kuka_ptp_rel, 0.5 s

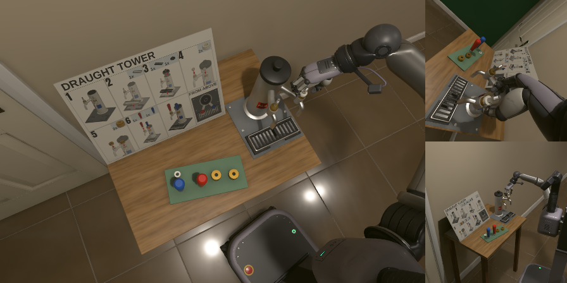R joints 125 63 80 93 -56 -77 -27, 482 -189 1035, 0 0 -100, 50 86 0, 30, tips 13 17 105, 20 60 105, 6 61 106, -8 35 49. Torso joints 647. Base. Camera 371 255 1668, 21 -24 -95, -60 -80 7

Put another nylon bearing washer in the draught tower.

PTP_REL {A1 1.81, A2 -1.88, A3 0.33, A4 -3.06, A5 1.18, A6 -2.34, A7 0.01}
GRIP(36.3)
SET_ring({ring_x 0.1, ring_y -1.1, ring_z 3.8})
